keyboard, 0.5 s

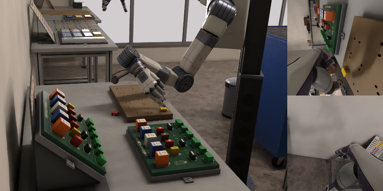R -145 227 1930, 0 100 0, -99 0 17, 96, tips 15 -12 123, 21 106 124, 4 106 125, -13 107 122, -28 104 102. L 88 496 1285, 69 72 8, -11 0 99, 20, tips 15 -23 124, 15 -71 125, 7 -44 74, -10 -40 66, -21 -39 59. Base. Camera 554, 1 35 94, 100 -4 0

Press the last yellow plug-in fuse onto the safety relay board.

L> a1 r4
